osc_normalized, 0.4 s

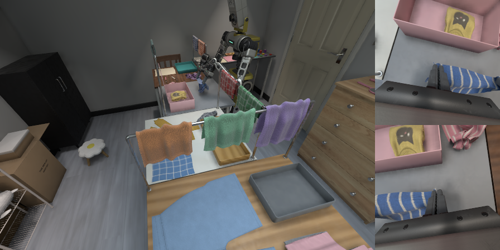R 410 -91 920, 44 5 -90, 12 -99 0, 2. L 402 105 941, 50 1 -86, 2 -100 0, 2. Base. Camera 802 1453 1583, -12 -76 -64, -98 21 -6

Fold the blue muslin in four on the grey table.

[0.156, -0.046, 0.113, 0.000, -0.042, -0.121, 0.95, 0.203, -0.016, 0.023, 0.003, 0.042, -0.036, 0.95, 0.000, 0.000, 0.000]
